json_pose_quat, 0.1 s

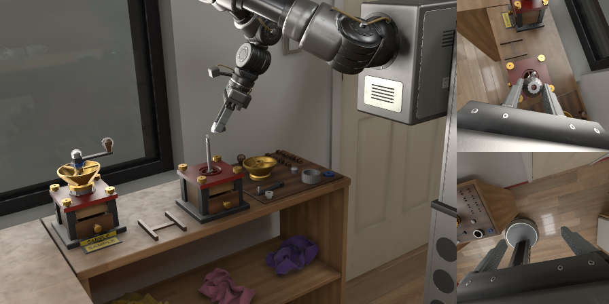R 455 -282 368, 0 0 -100, 0 -100 0, 110. L 414 420 252, 24 44 -87, 88 -47 0, 38. Base. Camera -781 1090 674, 81 -47 -35, -52 -85 -5
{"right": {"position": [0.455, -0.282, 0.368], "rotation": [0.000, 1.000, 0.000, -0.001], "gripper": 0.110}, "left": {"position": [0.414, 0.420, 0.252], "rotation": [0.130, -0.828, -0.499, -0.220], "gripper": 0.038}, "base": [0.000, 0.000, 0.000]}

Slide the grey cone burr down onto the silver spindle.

{"right": {"position": [0.454, -0.282, 0.368]}, "left": {"position": [0.415, 0.424, 0.252], "rotation": [0.132, -0.828, -0.498, -0.222], "gripper": 0.000}}
